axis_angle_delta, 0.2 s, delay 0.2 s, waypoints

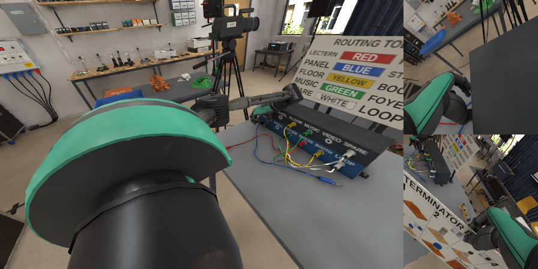R 582 -330 372, -6 0 -100, 71 70 -4, 0, tips 16 40 125, 22 52 126, 5 51 123, -12 49 122, -27 49 108. L 538 532 48, 4 2 -100, 40 -92 0, 31, tips 15 -24 125, 24 -69 126, 6 -70 125, -10 -40 66, -22 -39 58. Base. Head 69 37. Camera 72 81 478, 23 74 -63, 93 -36 -9

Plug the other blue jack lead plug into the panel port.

right position: 0.0 0.0 0.1; rotation: -0.59 0.68 0.44 0.3; thumb: 0.2 3.3 -1.6; index: -0.4 -2.4 -1.3; middle: 0.0 -0.6 -0.3; ring: 0.1 -0.7 -0.4
left position: -0.2 0.0 0.6; gripper: 2.2; thumb: 0.0 -0.7 0.0; index: 0.0 0.6 0.0; middle: 0.0 0.7 0.0; ring: 0.0 0.0 0.0; little: 0.1 0.0 0.2
base: 0.0 0.0 0.0
head: -0.1 0.0
